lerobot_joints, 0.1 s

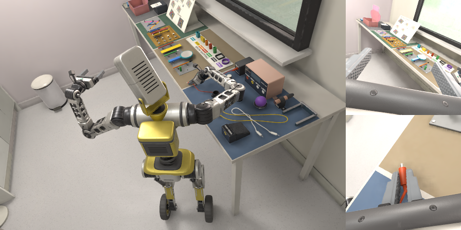R joints 70 40 -78 78 -71 47 -46, 574 -94 28, 26 71 -66, 93 -35 -1, 12. L joints 8 56 74 131 -86 89 8, 301 413 388, 97 -23 -7, -23 -97 2, 110. Torso joints 423. Base. Camera -752 -317 1153, 66 21 -73, 11 -98 -18
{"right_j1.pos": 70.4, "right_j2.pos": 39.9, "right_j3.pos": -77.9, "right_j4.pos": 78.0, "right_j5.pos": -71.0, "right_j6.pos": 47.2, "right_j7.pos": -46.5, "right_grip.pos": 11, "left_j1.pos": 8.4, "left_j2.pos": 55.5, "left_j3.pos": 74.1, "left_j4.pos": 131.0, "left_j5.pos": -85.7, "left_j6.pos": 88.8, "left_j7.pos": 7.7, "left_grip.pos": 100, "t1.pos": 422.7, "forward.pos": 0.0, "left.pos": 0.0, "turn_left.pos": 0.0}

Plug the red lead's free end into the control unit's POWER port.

{"right_j1.pos": 73.8, "right_j2.pos": 43.5, "right_j3.pos": -80.0, "right_j4.pos": 84.7, "right_j5.pos": -76.3, "right_j6.pos": 43.9, "right_j7.pos": -34.0, "right_grip.pos": 0, "left_j1.pos": 8.4, "left_j2.pos": 55.5, "left_j3.pos": 74.1, "left_j4.pos": 131.0, "left_j5.pos": -85.7, "left_j6.pos": 88.8, "left_j7.pos": 7.7, "left_grip.pos": 100, "t1.pos": 422.8, "forward.pos": 0.0, "left.pos": -0.1, "turn_left.pos": 0.0}
